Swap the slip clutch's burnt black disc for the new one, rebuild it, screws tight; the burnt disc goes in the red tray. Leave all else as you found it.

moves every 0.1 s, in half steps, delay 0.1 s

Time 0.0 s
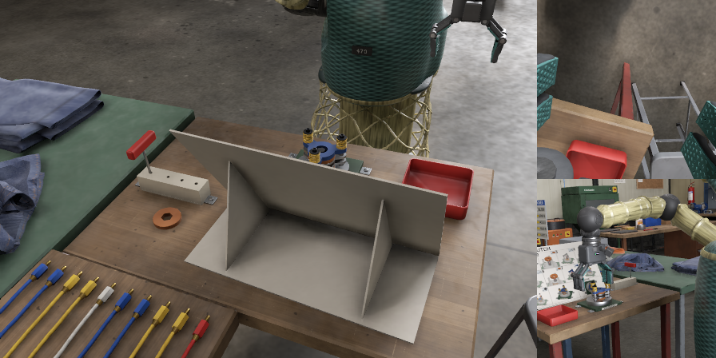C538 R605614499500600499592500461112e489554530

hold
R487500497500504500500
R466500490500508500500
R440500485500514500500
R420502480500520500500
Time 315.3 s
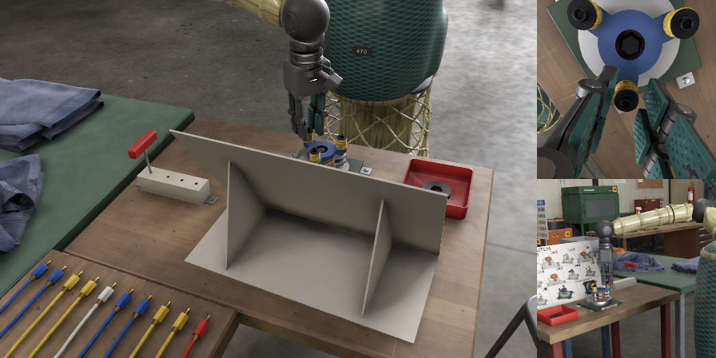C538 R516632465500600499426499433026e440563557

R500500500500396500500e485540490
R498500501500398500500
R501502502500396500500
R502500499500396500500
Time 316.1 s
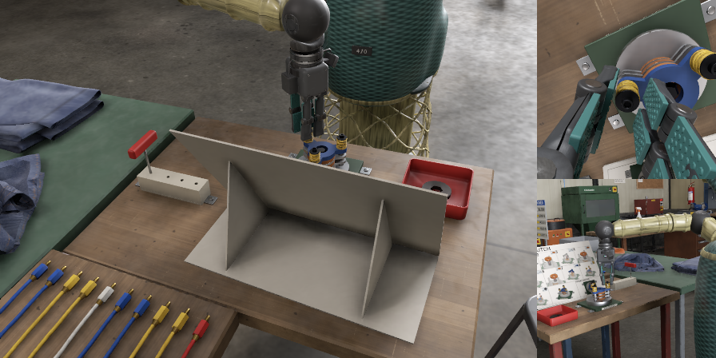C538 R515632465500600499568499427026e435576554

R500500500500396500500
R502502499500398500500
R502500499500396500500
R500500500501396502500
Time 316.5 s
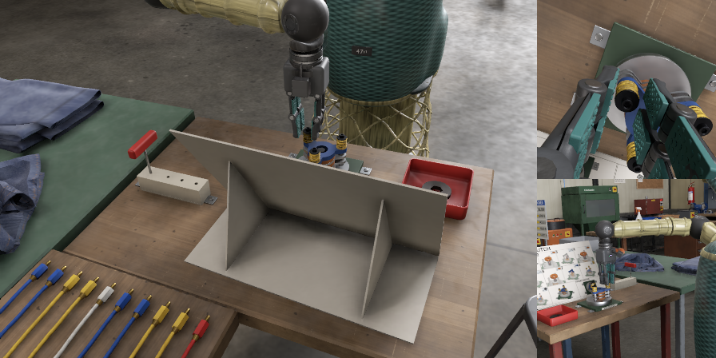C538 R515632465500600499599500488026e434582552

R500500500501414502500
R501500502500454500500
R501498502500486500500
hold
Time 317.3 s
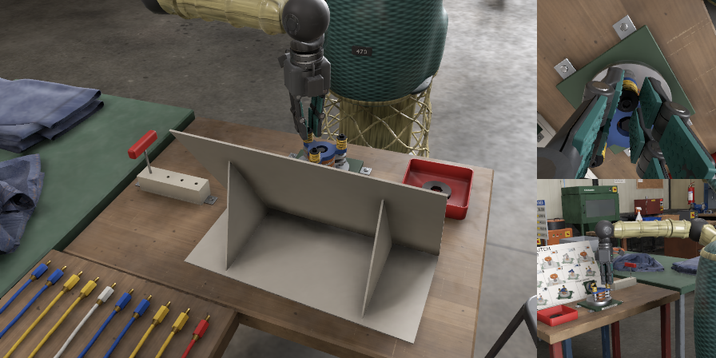C538 R515632465500600499596500528017e434584552

R500500500500518500500
R500500500500558500500e501494502
R500500500500590500500
R500500500500602500500
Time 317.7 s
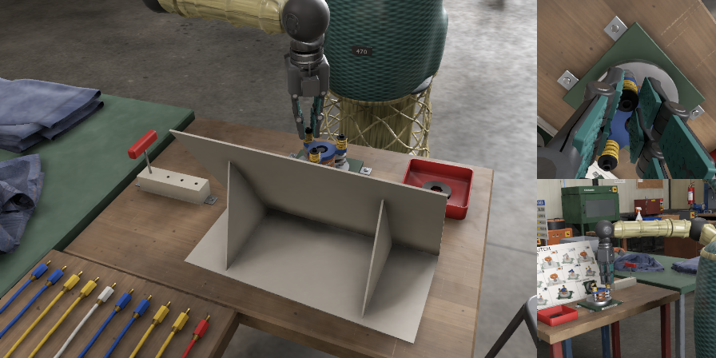C538 R515632465500600499599500490017e434582552

R500500500500604500500
R500502500500606500500
R500502500500606500500e505478505
R500502500502604499500
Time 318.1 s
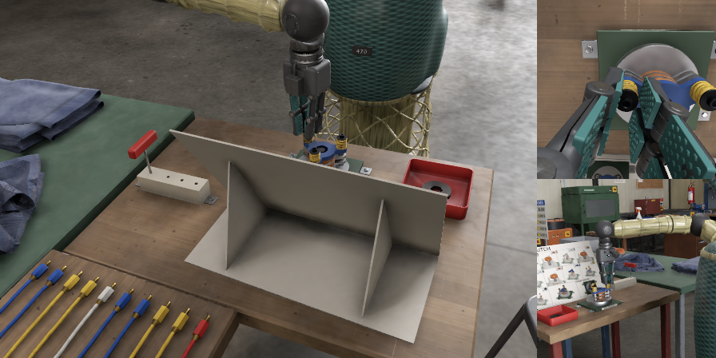C538 R515632465500600499562499422017e435577554

R500502500502604499500
R502502499501604502500
R502502501501606502500e510472506
R502502501500604500500
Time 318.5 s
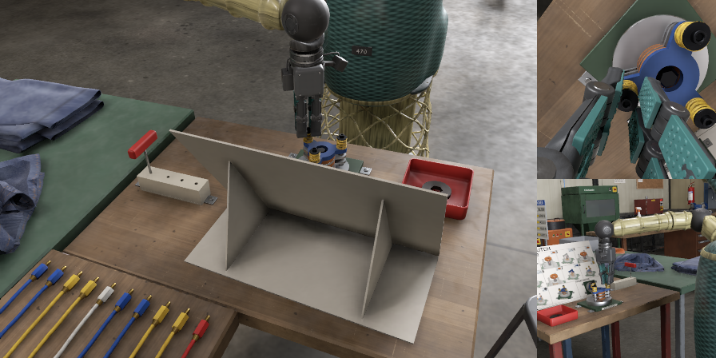C538 R516632465500600500477500403017e437571555

R502502499500604500500
R502502499500604500500
R502502499500604500500
R502502499500604500500e512470507
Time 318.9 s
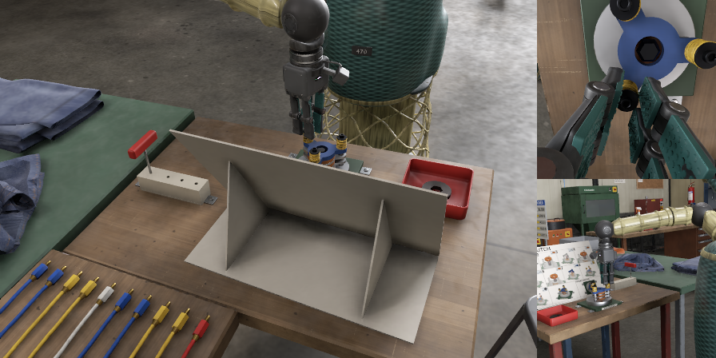C538 R516632465501600499420500440017e440563557

R502502499501604502500
R502502499501604502500
R502502499500606500500
R502502499500604500500
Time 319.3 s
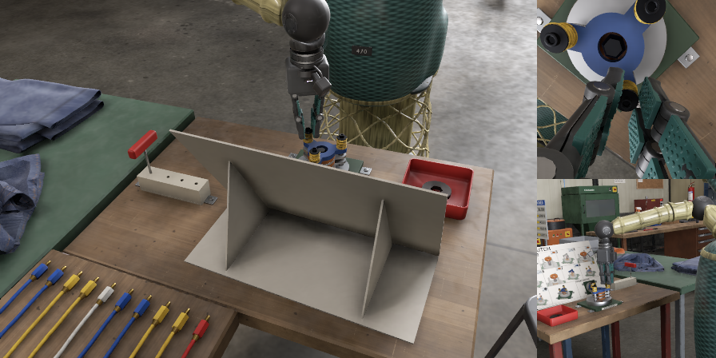C538 R516632465500600499401500515017e444555558

R502502499500604500500
R502502499500604500500e523464508
R502502499500608500500
R502502499500610500500
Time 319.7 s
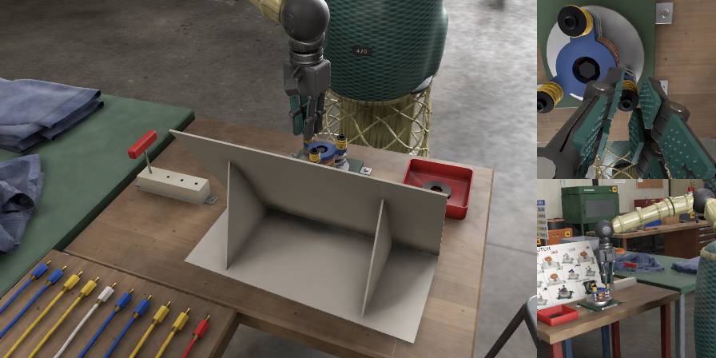C538 R516632465501600499442501582017e449547560

R504502499501610502500
R504502499501610502500
R504502499501608502500
R502502499500608500500
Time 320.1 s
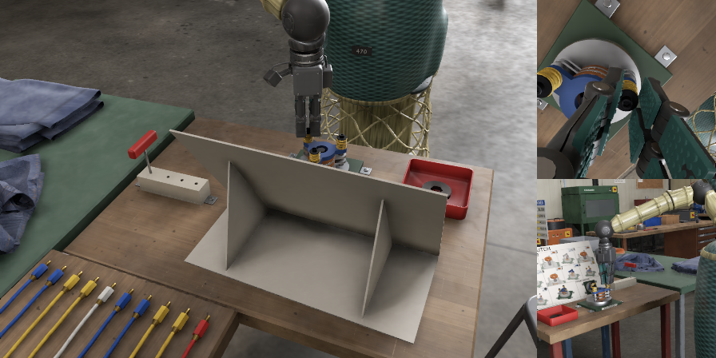C538 R516632465500600499521501598017e459536562

R502502499500610500500e550456507
R502502499500594500500
R502502499501550502500
hold
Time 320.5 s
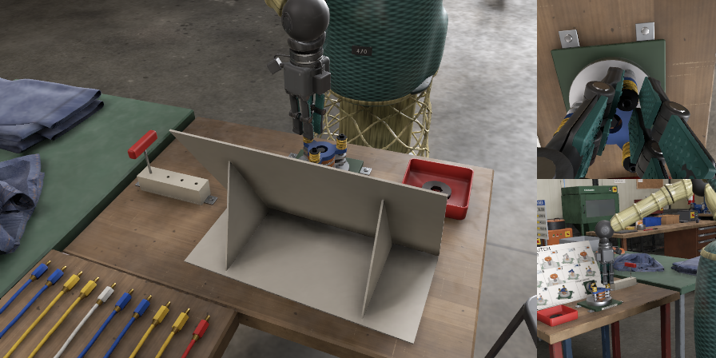C538 R516632465500600500575500566017e467528564

hold
R500500500500500500500
hold
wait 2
R500500500500498500510
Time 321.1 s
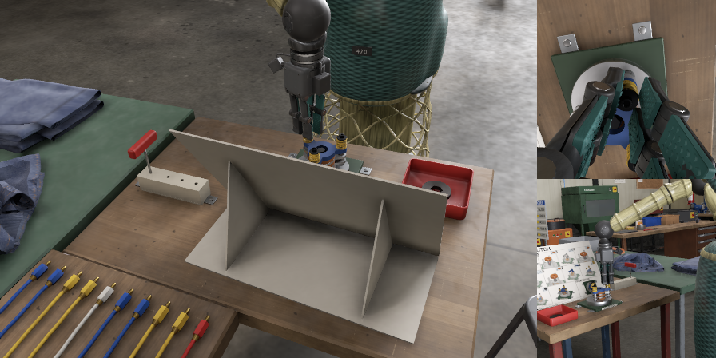C538 R516632465500600500576500565017e468528564

R500500500500500500509
R500500500500500500500
R502500499500470500500
R504500499500424500500
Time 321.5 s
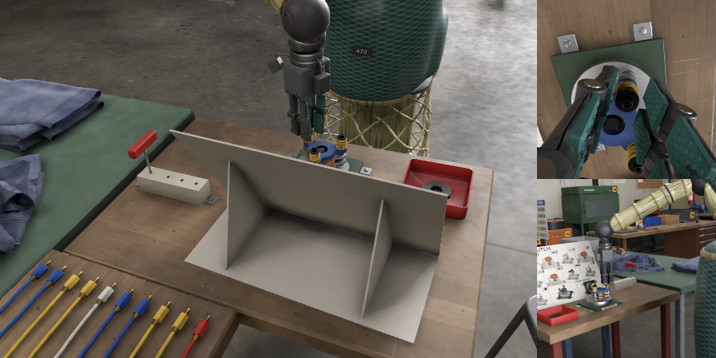C538 R516632465500600500569500572026e466529564

R502502499500398500500
R500502500500392500500
R501500502500390500500
R501500502500390500500
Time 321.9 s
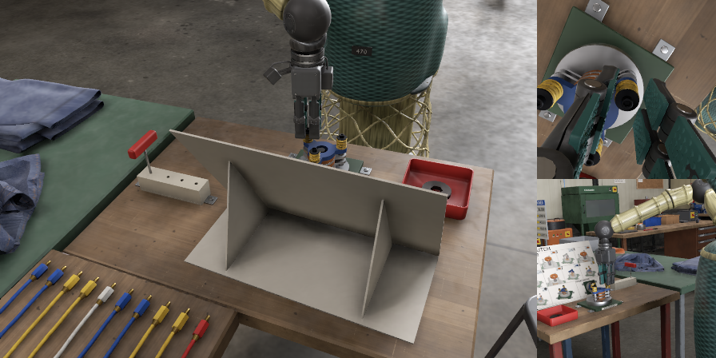C538 R516632465500600499496501600026e455539562

R500502500500392500500
R502502499500390500500
R500500500500392500500
R500500500500394500500
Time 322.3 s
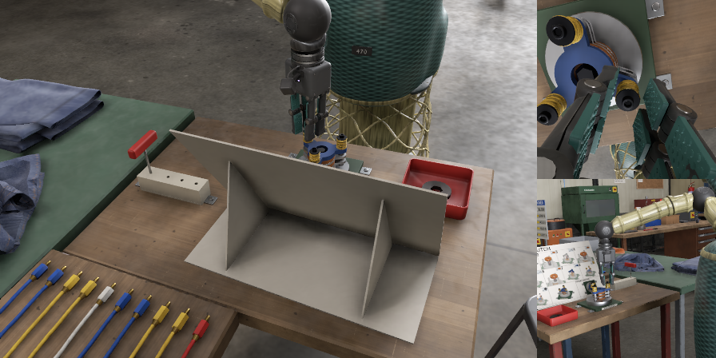C538 R516632465500600499424501565026e447549560

R500500500500396500500
R500500500500398500500
R500500500502398499500
R500500500502396499500
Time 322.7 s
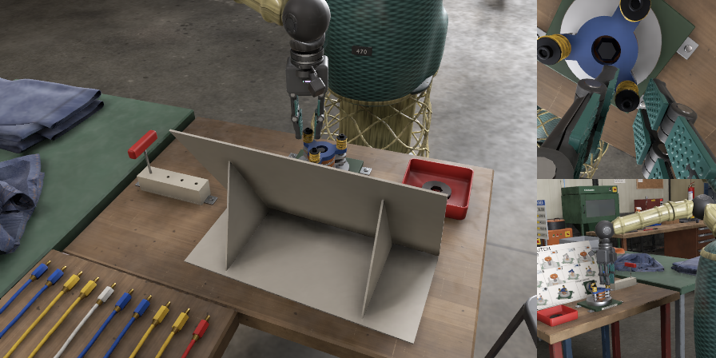C538 R516632465500600499400500491026e442558558

R502502499500396500500
R502500501500396500500
R500500500500396500500e483540492
R500500500500396500500
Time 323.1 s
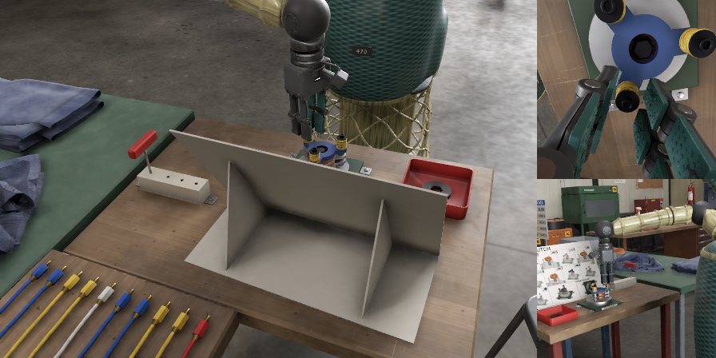C538 R516632465500600499436500423026e439566556

R500500500500394500500
R500498500500396500500
R502500499500396500500
R500502500500396500500
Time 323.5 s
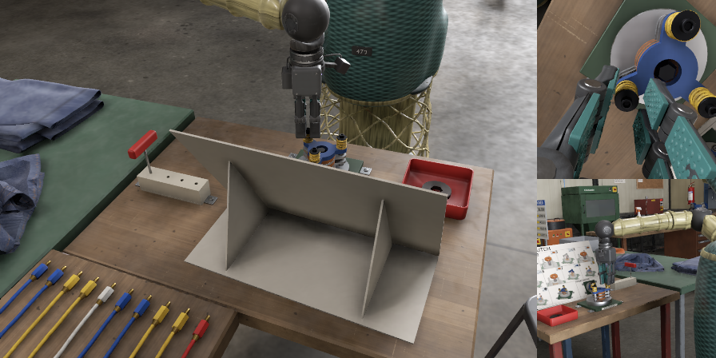C538 R516632465500600499512499401026e436573555

R500502500500396500500
R501500502500398500500
R500500500500396500500e494530491
R500498500500396500500
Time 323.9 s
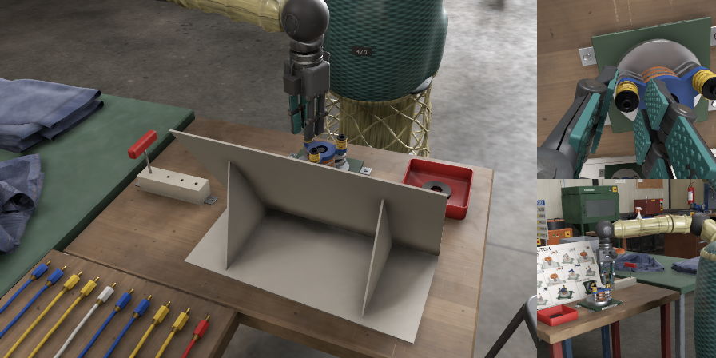C538 R515632465500600499579499439026e435579553

R500500500500398500500
R500500500500396500500
R500500500500396500500
R500500500500424500500e496522495
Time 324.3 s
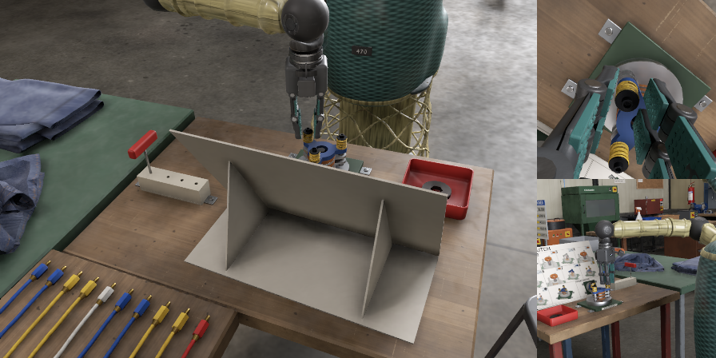C538 R515632465500600500599500513026e434584552

R502500499498466501500
hold
R501500502501500502474
hold
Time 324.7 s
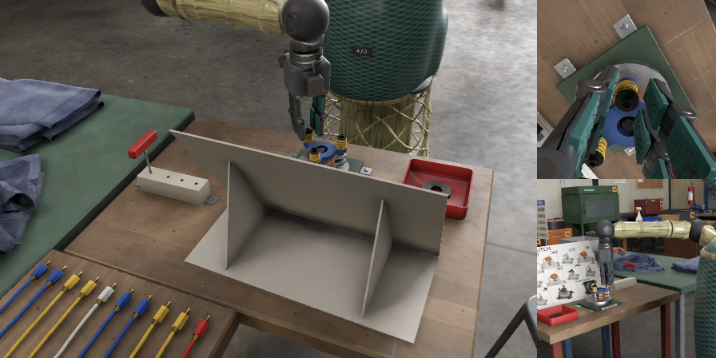C538 R515632465500600499596501528019e433585552

hold
hold
hold
R500500500500528500500
R500500500500572500500
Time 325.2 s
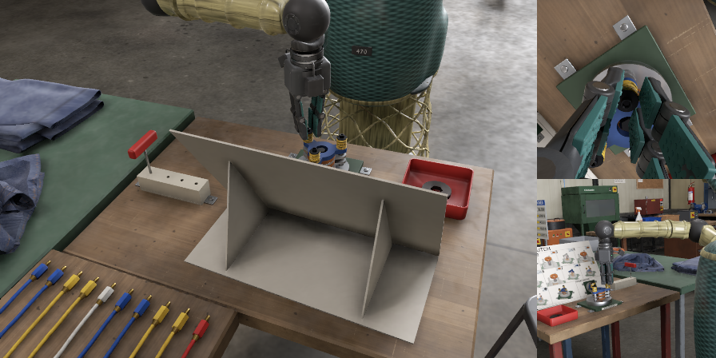C538 R515632465500600499597501525017e434585552

R500500500500596500500
R500500500500604500500
R500500500500606500500e504480505
R500500500500604500500
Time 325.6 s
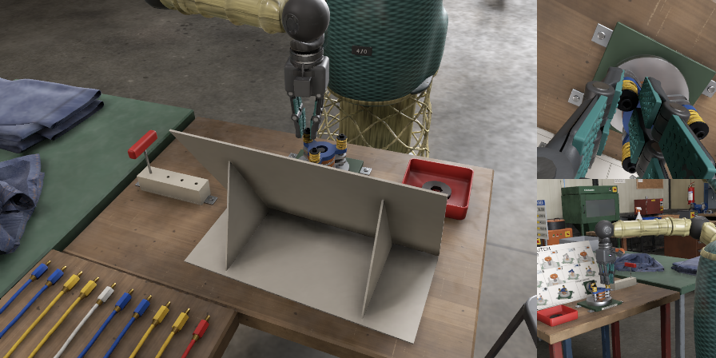C538 R515632465500600499590500456017e434580553

R500502500500604500500
R500502500500606500500
R500502500501606502500
R500502500501604502500e509474504
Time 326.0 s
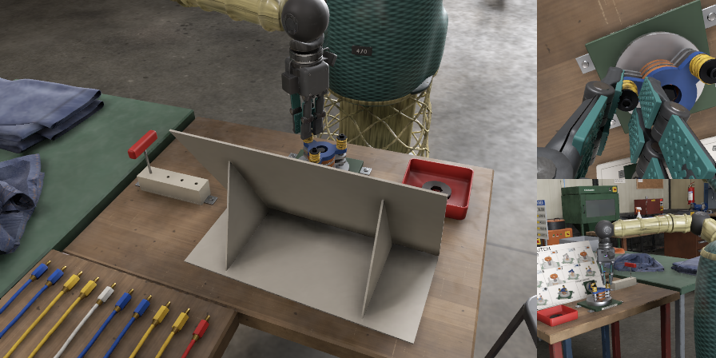C538 R516632465500600499520499402017e436573554

R502502499500604500500
R502502499500604500500
R502502499500604500500
R502502501500604500500
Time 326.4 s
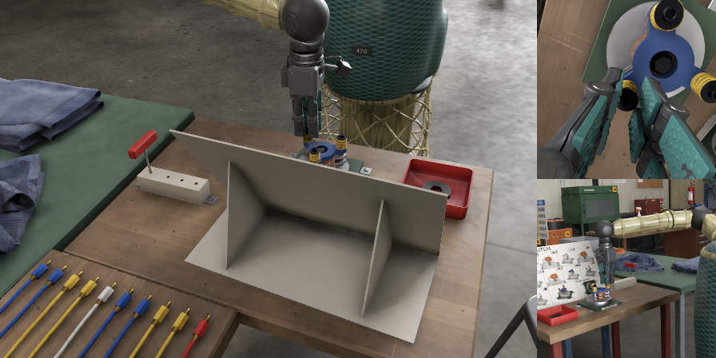C538 R516632465500600499453500412017e438567556

R502502501500604500500
R502502501500604500500e514470506
R502502501500604500500
R502502501500604500500
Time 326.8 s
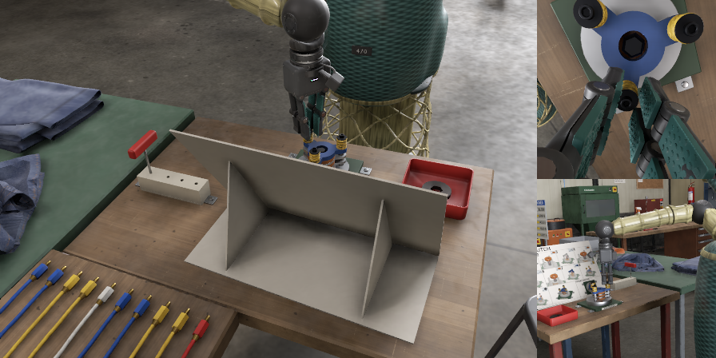C538 R516632465500600499402500481017e441560558

R502502499502604499500
R502502499502604499500
R502502499500604500500
R502502501501604502500e525462508
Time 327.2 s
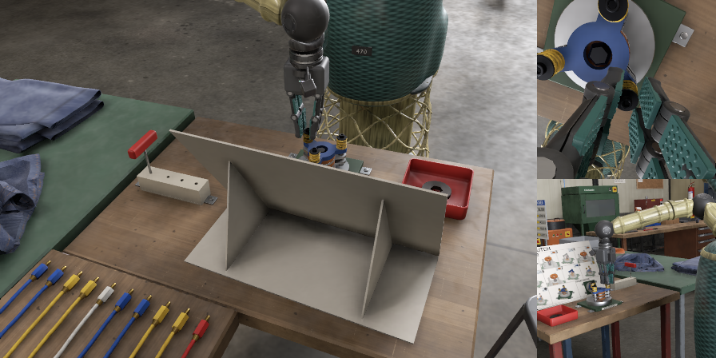C538 R516632465501600499413501549017e446551560

R502502499501606502500
R502502499500610500500
R502502499500610500500
R504502499500610500500
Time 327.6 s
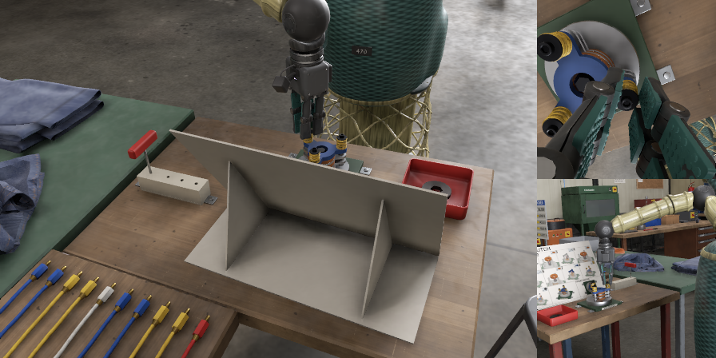C538 R516632465500600499476501597017e453542561

R504502499500610500500
R502502499501610502500
R502502499501608502500
R502502499500580500500
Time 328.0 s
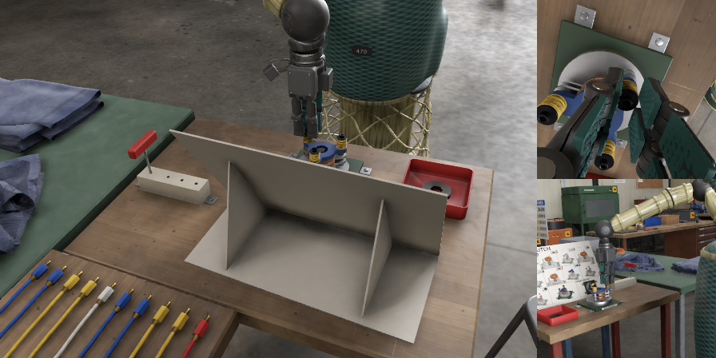C538 R516632465500600500556500583017e464531563

R502502499500538500500
hold
hold
R500500500500500500500
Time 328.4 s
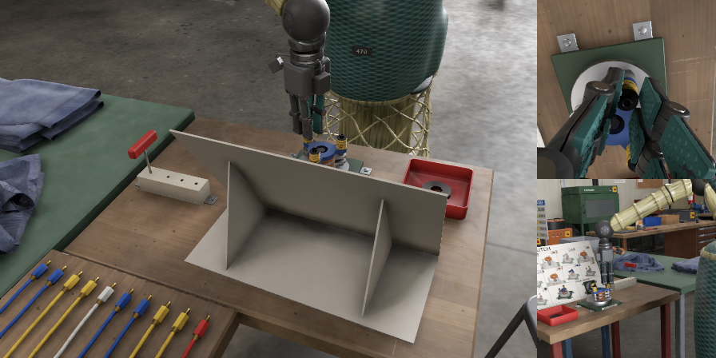C538 R516632465500600500576500565017e467529564

hold
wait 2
R502500499500500500513
hold
hold
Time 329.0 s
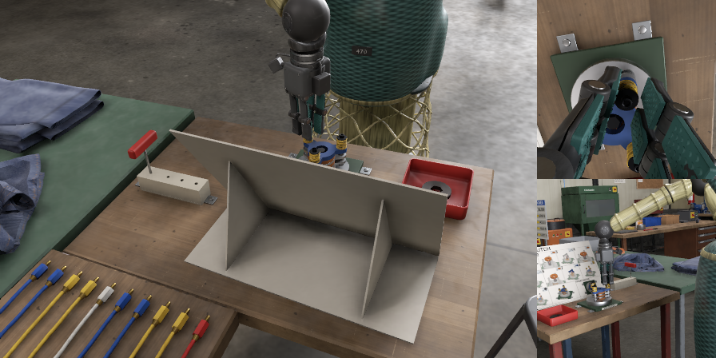C538 R516632465500600500576500565030e467529564

hold
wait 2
R498480501498496501500
R492462500498486501500
R468462496500456500500
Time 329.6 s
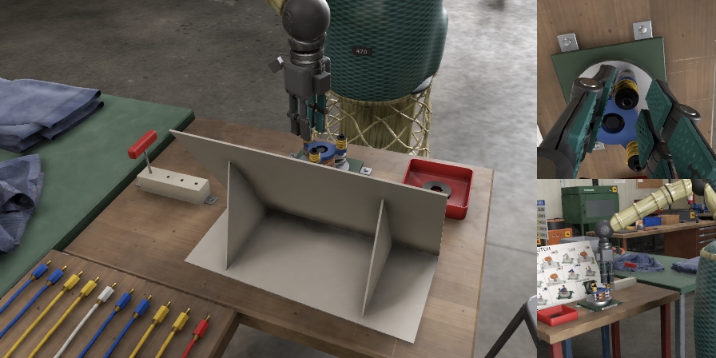C538 R515628465500600499573501569031e466528566

R440478493502426499540
R423490490502410499540
R421492490500404500540
R425492491498406501540
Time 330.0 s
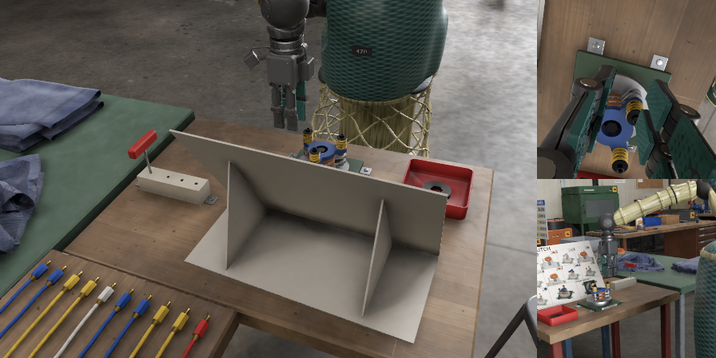C538 R500624463500600499517501598031e450538568

R425494491501408502540
R423496492501408502540
R425494491500406500540
R428492493500408500540
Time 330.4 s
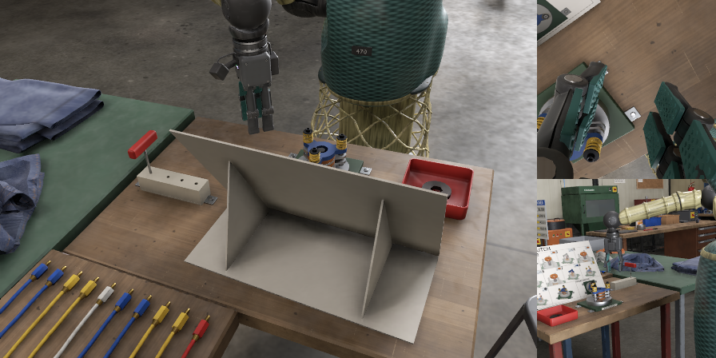C538 R485623461500600499457501590070e438549571

R429494490500410500536
R429496490501412502500
R429494490499412502500
R429494492498414501500
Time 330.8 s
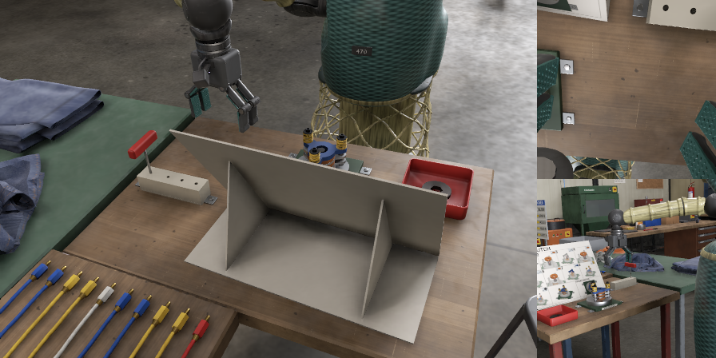C538 R469622459500600499409500542112e430558573

R429494492500414500500
R429494490501412502500e471548502
R431494492501412502500e473548501
R429494492500414500500
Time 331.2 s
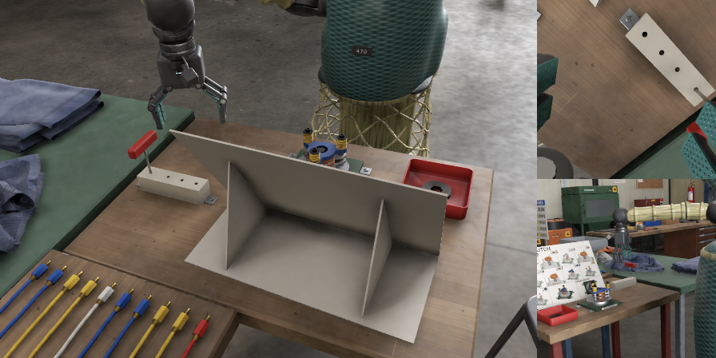C538 R453620458500600499403500476112e424568574

R431492492500416500500
R434494493501416502500
R436494493499420502500
R451496495498438501500
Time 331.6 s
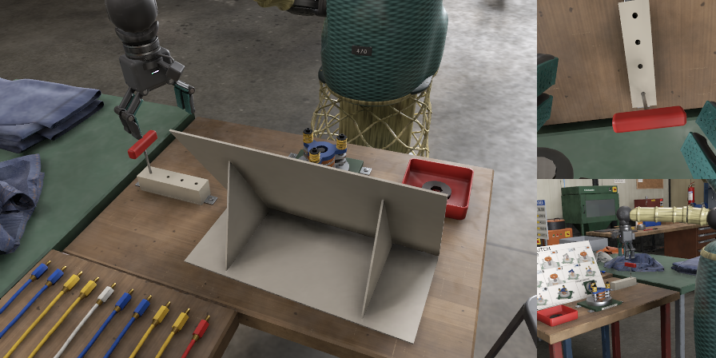C538 R438619456500600500437500422112e421573574

R468496496500458500500
R487496497501480502500
R498498499
hold
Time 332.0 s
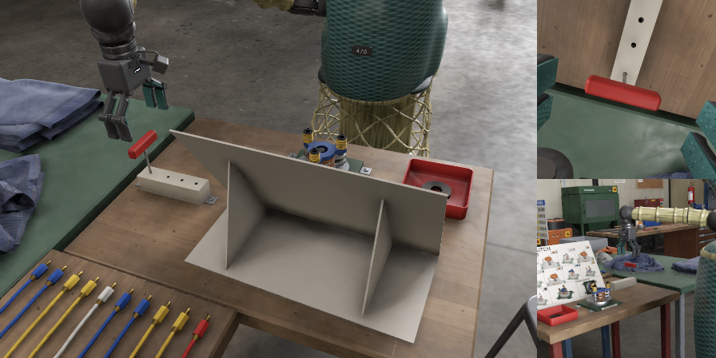C538 R431618455501600500460500409112e421574574

hold
R499516502500500500490
R495532504
R491546505498500501500
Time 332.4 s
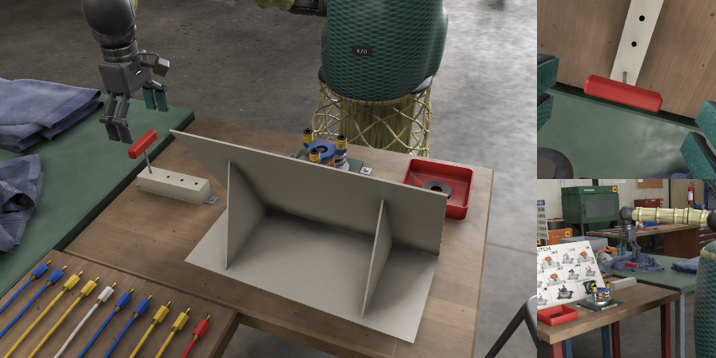C538 R431622456500600500460500409103e420575575

R489550505
R493548504
R499542502
R502536499
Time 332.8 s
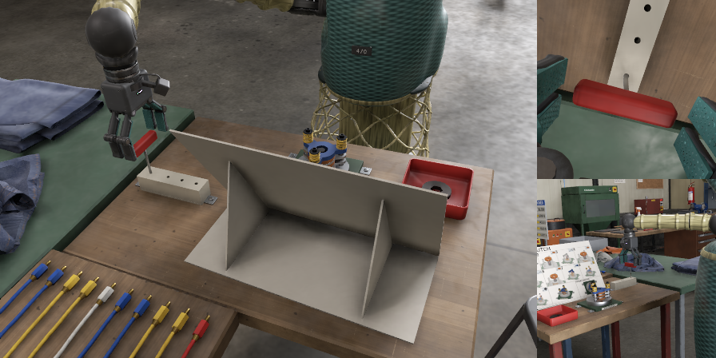C538 R429632456500600499460499409102e418580576

R502530499
R502518501
hold
R500498500500498500500
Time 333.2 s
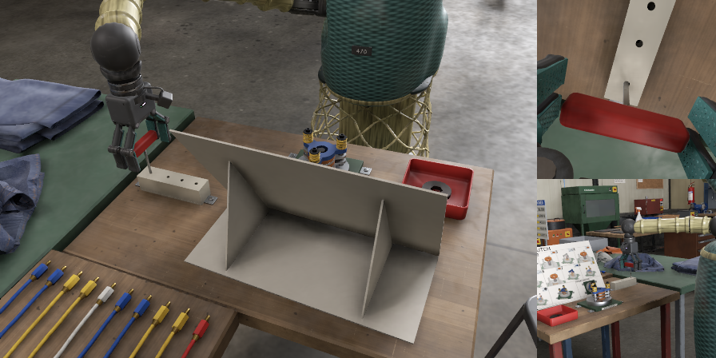C538 R429637457500600499460499408102e417581576

R500498500500498500460
R502498499500500500460
R502498499500500500460
R502498499500500500460
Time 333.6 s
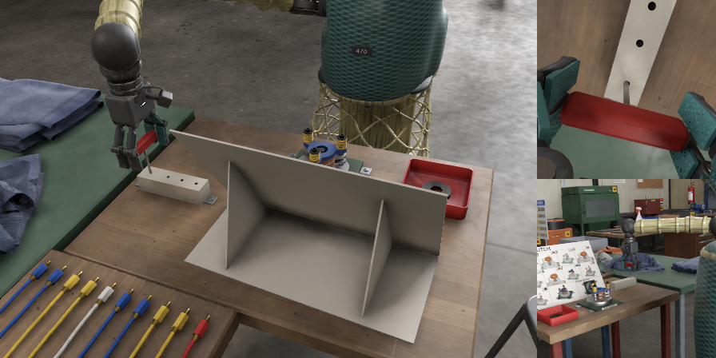C538 R429637456500600499460499408083e417581576

R500500500500500500490
R500500500500500500490
R502500499500500500490
hold
hold
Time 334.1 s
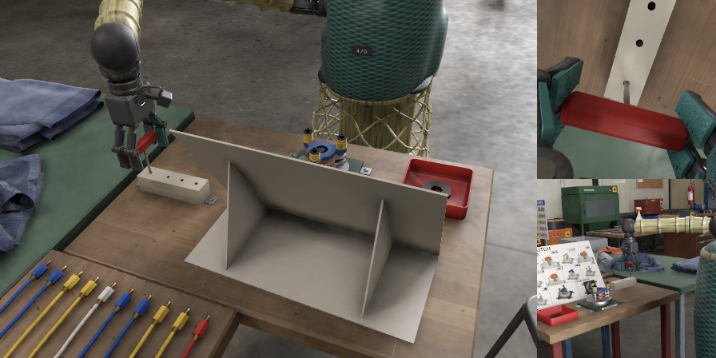C538 R429637456500600499460499408082e417581576

hold
hold
R501476502
R502454501
R509440502500496500500
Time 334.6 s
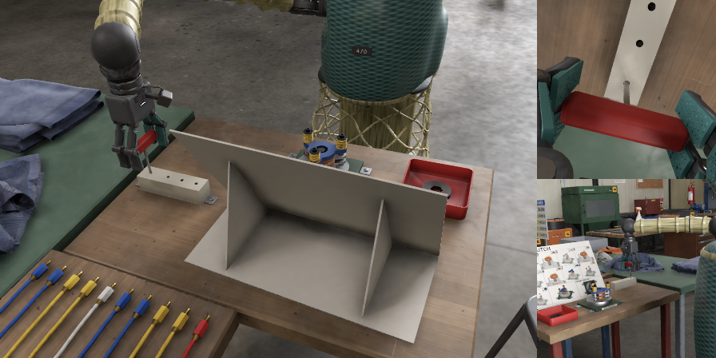C538 R429632457500600499460499408082e418579576

R519442501501490502500
R549456503500476500500
R576470506500460500500
R587478507502452499500
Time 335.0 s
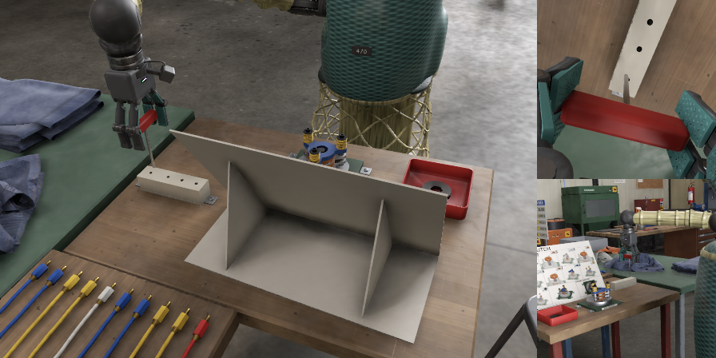C538 R436623457500600498473498404082e420575576

R587480507502452499500e509498487
R589478507500452500500
R589480507500452500500
R589478507502452499500
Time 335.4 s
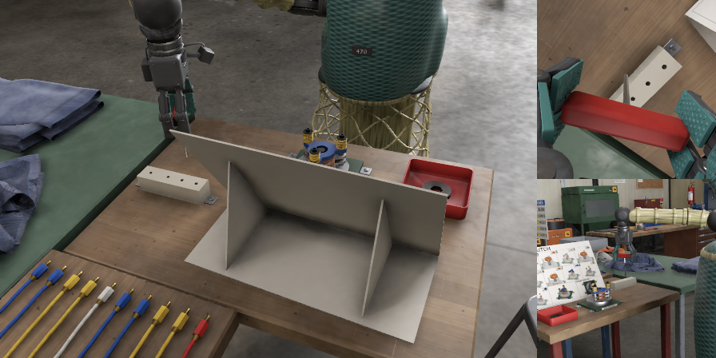C538 R456618459500600498510498401082e422573573

R587480507502452499500
R587478507500452500500
R589478507500452500500
R589478507501452498500
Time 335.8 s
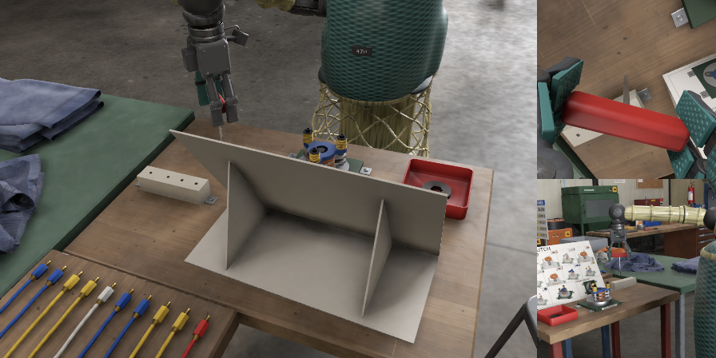C538 R475614460499600499546499411082e427570568

R589480507502452499500
R587480507500452500500
R587480507500452500500
R587480507502454499500
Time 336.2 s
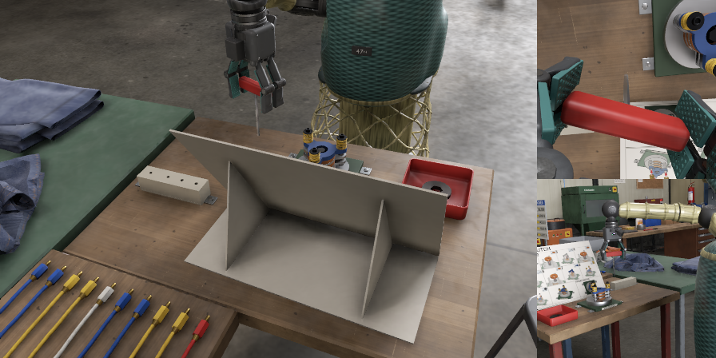C538 R497609462499600499578500438082e433568562

R587480507502454499500
R576484506499458498500
R562488506499466498500
R536502503500480500500
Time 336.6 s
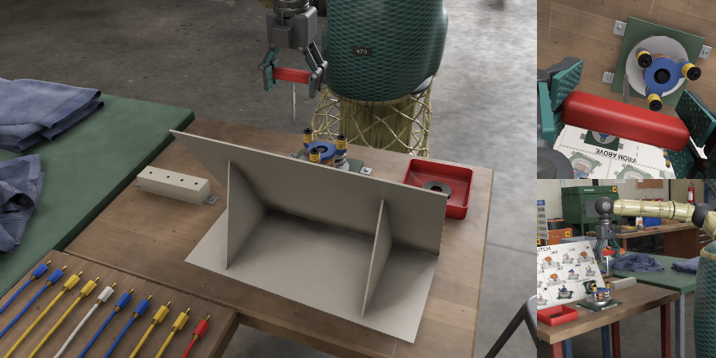C538 R512606463500600499593500462082e439566556

R516514500500492500500
R506512500
R501504502
hold
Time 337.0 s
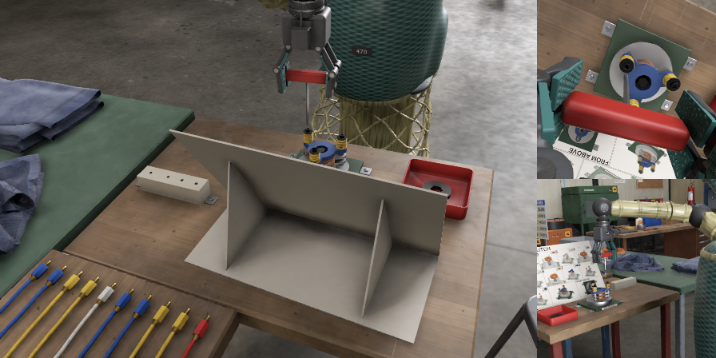C538 R515608463500600499595500469082e440567555

hold
R501506504
R502510508500504500500
R503510510
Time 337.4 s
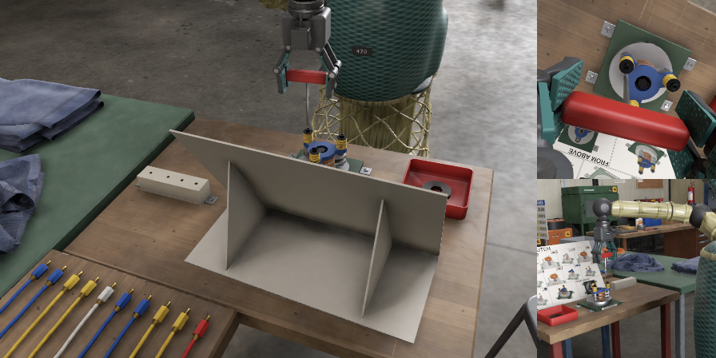C538 R516609464500600499595500468082e439567555

R500508508500504500500
R502508506
R501506502
hold
